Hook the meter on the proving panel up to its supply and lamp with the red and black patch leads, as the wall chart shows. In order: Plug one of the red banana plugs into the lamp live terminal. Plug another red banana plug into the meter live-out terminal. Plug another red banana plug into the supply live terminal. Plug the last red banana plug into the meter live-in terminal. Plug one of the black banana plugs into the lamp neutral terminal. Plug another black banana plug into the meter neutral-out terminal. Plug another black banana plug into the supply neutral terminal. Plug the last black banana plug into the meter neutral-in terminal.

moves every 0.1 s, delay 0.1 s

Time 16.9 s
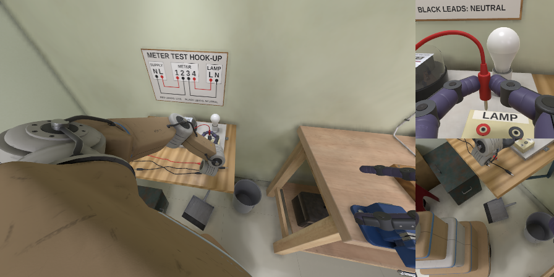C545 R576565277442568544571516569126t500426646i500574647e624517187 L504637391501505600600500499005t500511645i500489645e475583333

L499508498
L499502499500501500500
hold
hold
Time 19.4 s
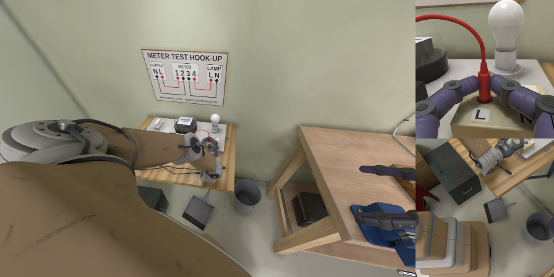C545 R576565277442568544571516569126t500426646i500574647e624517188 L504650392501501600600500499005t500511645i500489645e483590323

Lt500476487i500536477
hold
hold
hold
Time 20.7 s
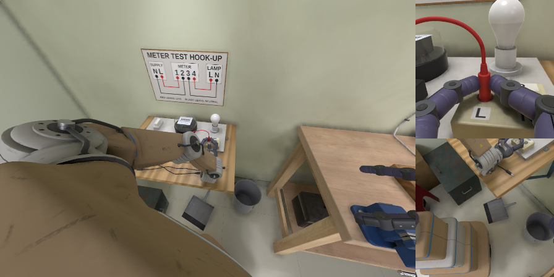C545 R576565277442568544571516569126t500426646i500574647e624517187 L504649391501502600600500499006t500511645i500489646e482590323

L499499497t500503500i500497500
L499499497t500504500i500496500
L499499496
L498498493
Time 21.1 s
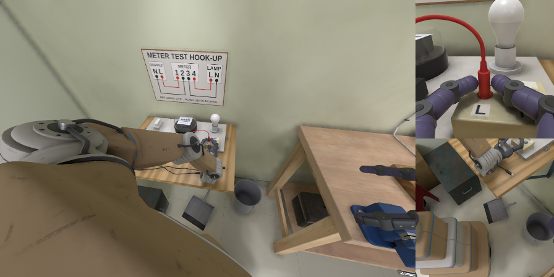C545 R576565277442568544571516569126t500426646i500574647e624517188 L504650390501502600600500499014t500516646i500485646e482590323

L498497490t500502500i500498500
L498496486t500502500i500498500
L498495483t500502500
L499495488
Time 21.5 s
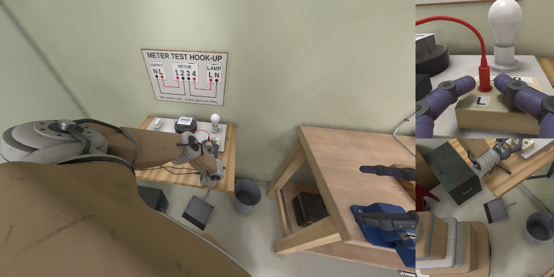C545 R576565277442568544571516569126t500426646i500574647e624517188 L503649385501502600600500499019t500518646i500483646e481590323

hold
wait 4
L498498499i500499500
hold
hold
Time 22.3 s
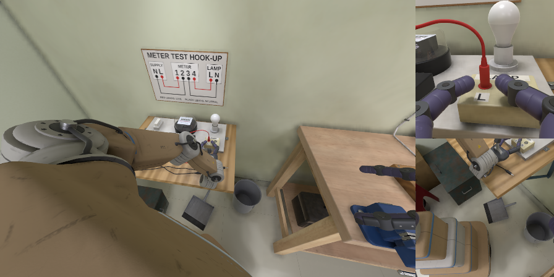C545 R576565277442568544571516569126t500426646i500574647e624517188 L503649384501502600600500499020t500519646i500482646e480591323

hold
L496498496497496499500t500498500i500502500
L492497494491492498500t500493498i500510497
L484496498483491495500t500497499i500504499e471488526
L476493503476493491500t500492497i500512496e453479537
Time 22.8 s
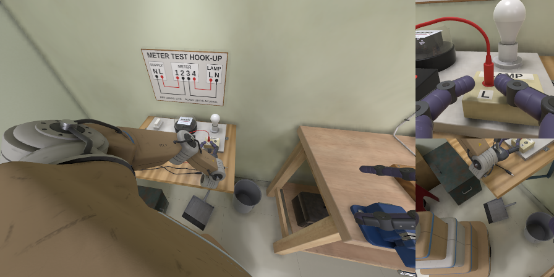C545 R576565277442568544571516569126t500426646i500574647e623517188 L502649383496507600600499504015t500516645i500484646e478590325

L468490508472493487500t500503501i500496502
L464489510469491485500t500504502
L462490509470488484500
L463490507471484483500
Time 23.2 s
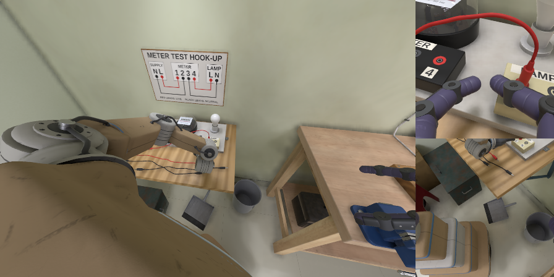C545 R576565277442568544571516569126t500426646i500574647e624517187 L491647385490544589598487517012t500515645i500487646e457580339

L465492506474480482500
L467492505476477482500
L469493504479474481500
L471494504483472482500
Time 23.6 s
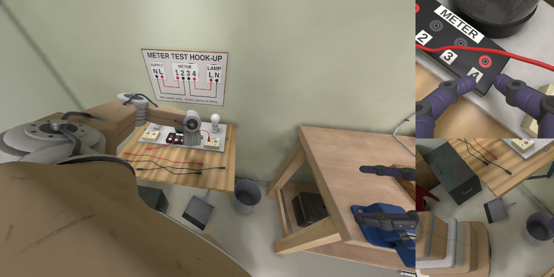C545 R576565277442568544571516569126t500426646i500574647e624517187 L475645388485578560581475553017t500517646i500484646e436564345

L472494503486469483500
L474495502489469484500
L477495501492468485500
L478495500494467487500
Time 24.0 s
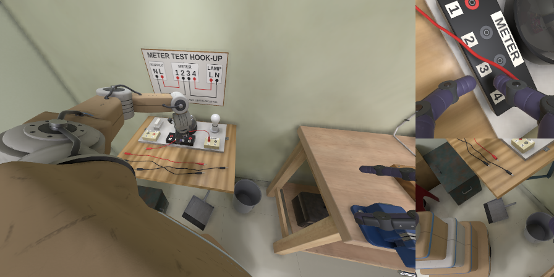C545 R576565277442568544571516569126t500426646i500574647e624517187 L465644389484590540549472583017t500517646i500484646e429561344

L479495499496466488500
L479495499497466488500
L480496498498465489500
L481496497499465490500
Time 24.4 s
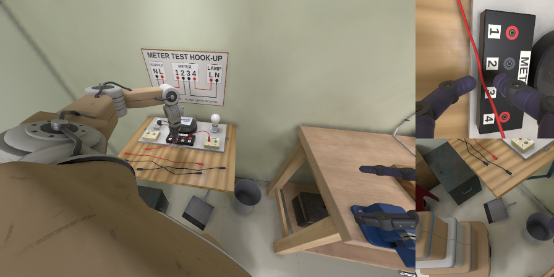C545 R576565277442568544571516569126t500426646i500574647e624517187 L456643389486595526500473596017t500517646i500484646e424559343

L483496497500464491500
L483496496500464491500
L484496496501464492500
L484495496501464493500
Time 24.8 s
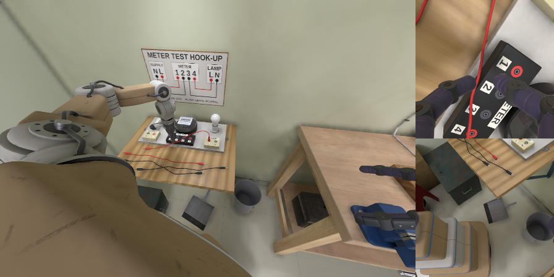C545 R576565277442568544571516569126t500426646i500574647e624517187 L449642388488597519450478584017t500517646i500484646e420558341

L485496495501465493500
L485496495501464493500
L486496495502464493500
L486496495502464494500
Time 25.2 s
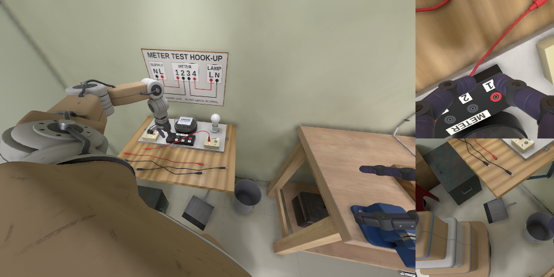C545 R576565277442568544571516569126t500426646i500574647e624517187 L442641386490599514410485542017t500517646i500484646e415556339

L486496494502464494500
L486496493502464494500
L487495493502464493500
L486496493502464493500
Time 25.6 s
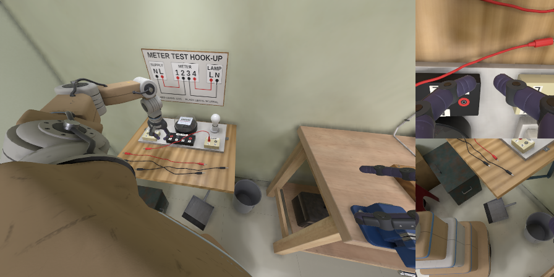C545 R576565277442568544571516569126t500426646i500574647e624517187 L437640384492599512401493491017t500517646i500484646e411554336

L487496493503464493500
L487496492503464493500
L487495491504464492500
L487496491505464492500
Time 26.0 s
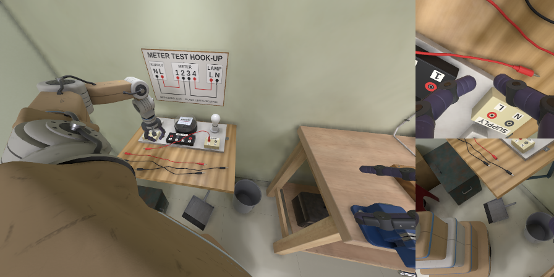C545 R576565277442568544571516569126t500426646i500574647e624517187 L432639382495599512414502449017t500517646i500484646e406551334

L487496491506464492500
L487496491506465492500
L487496490507464493500
L488497490508465493500
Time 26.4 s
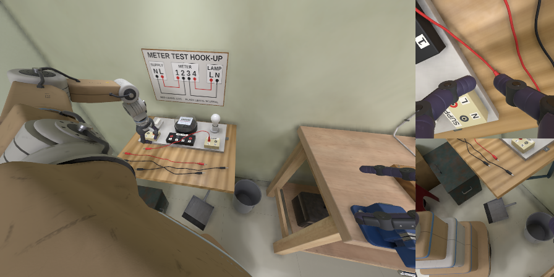C545 R576565277442568544571516569126t500426646i500574647e624517188 L426638379498598519456516412017t500517646i500484646e399541328

L489498490509466494500
L490498491509469496500e494494493
L492500494508472499500
L495503497506477500500
